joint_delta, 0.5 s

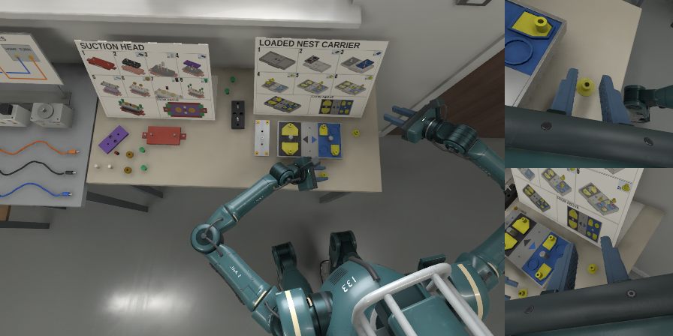R joints 96 65 -83 108 -97 50 17, 566 -230 215, 69 40 -61, 51 -86 0, 30. L joints 75 38 -87 101 -69 43 -45, 446 -17 45, -2 -79 -61, -100 3 -1, 28. Torso joints 266. Base. Camera 291 276 1095, 21 -4 -98, -20 -98 0

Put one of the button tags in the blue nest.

L493486491490490495503500 B500500500
